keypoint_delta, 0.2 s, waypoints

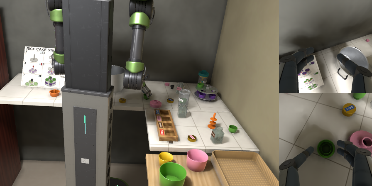R 111 766 1700, 49 84 25, 48 -2 -88, 60, tips 0 -39 145, 12 38 147, -12 37 146. L -365 461 1865, 30 65 70, 92 0 -39, 60, tips 0 39 145, 12 -38 147, -12 -38 146. Base. Camera 1708, 3 41 91, 100 -8 0

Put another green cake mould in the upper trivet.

R500510500498500503502501495t500500500i500500500m500500500 L500500500504500498496500502t500500500i500500500m500500500 B500500500
